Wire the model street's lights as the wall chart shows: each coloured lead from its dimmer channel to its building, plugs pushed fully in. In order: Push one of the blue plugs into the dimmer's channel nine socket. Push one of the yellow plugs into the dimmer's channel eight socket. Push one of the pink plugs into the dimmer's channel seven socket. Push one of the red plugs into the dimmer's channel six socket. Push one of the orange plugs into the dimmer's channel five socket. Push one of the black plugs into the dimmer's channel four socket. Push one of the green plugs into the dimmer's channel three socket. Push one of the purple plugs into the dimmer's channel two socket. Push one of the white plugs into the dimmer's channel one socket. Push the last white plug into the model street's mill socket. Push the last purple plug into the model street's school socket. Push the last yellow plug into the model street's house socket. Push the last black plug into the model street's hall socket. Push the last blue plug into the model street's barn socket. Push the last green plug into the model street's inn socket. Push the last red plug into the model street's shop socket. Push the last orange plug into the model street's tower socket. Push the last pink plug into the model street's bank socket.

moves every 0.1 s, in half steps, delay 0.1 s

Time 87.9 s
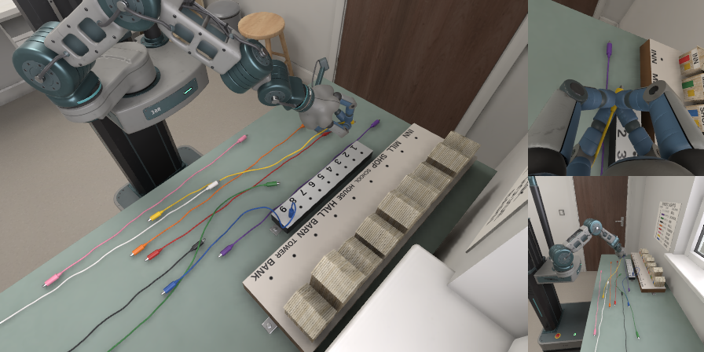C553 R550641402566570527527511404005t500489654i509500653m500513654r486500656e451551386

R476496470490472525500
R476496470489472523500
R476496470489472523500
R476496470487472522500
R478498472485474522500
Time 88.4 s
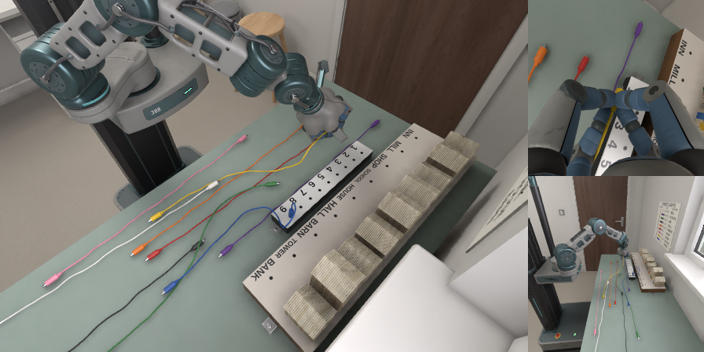C553 R542640394542585533549509413005t500489654i510500653m500513654r486500656e455550380

R476496470485474522500
R475496472483472520500
R475498472482472519500
R476498473481474517500
R476498473481474517500
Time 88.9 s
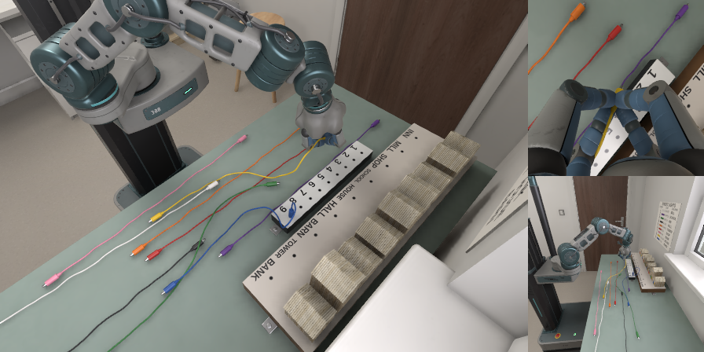C553 R535639386519595526568507427005t500489654i510500653m500513654r486500656e459549379

R475498472478472517500
R476498473476472516500e505506517
R476498476477474513500
R475498474477474513500
R475498474475474511500
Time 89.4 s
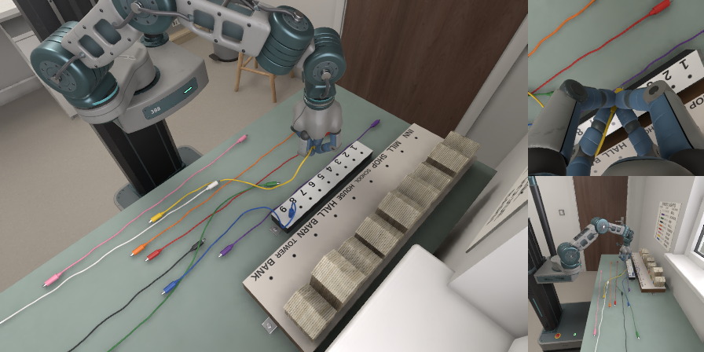C553 R528639378501600509584504445005t500489654i510500653m500513654r486500656e460549383

R476498476475474509500
R473498476474472507500
R472498474474472507500
R472498474473474506500
R472498474471474504500
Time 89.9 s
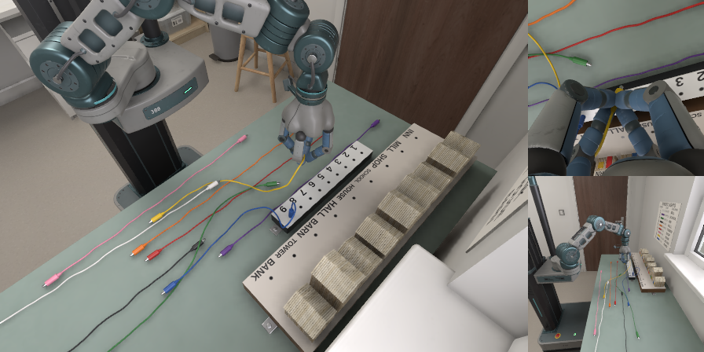C553 R520638371496599487595500467005t500489653i509500653m500513654r486500656e458546390

R473500473471472504500
R472500472472472501500
R472498472472474498500
R472498472472474498500
R478502469473474497500
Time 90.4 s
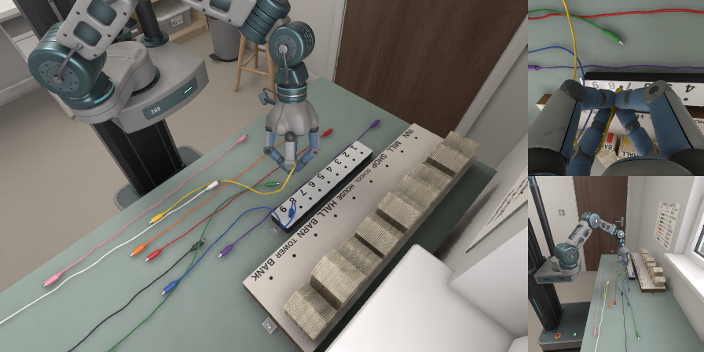C553 R513638363502593462600495493005t500489653i509500653m500513654r486500656e452542396

R497514460479480497500
R517524453486488499500e513528494
R528526459e526530487
R524520470e523522487
R520514480
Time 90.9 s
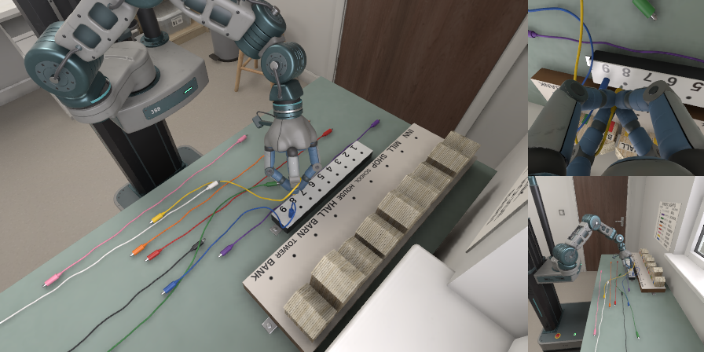C553 R517643352507588453600494504005t500489653i509500653m500513654r486500656e455546394

R514512485
R510508491
R507504493
R504502496
hold
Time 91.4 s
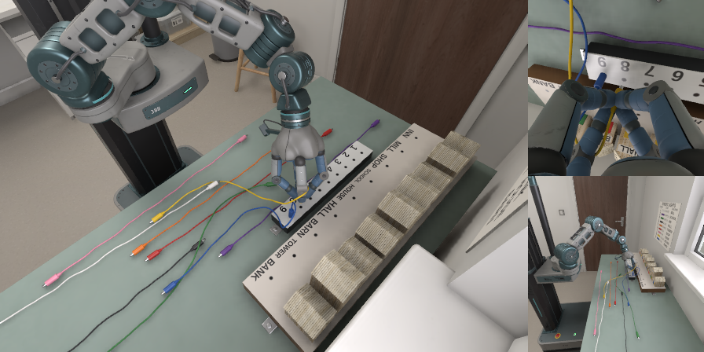C553 R519645350507588453600494504005t500489653i509500653m500513654r486500656e458549393

hold
hold
hold
hold
R500510500500500497500
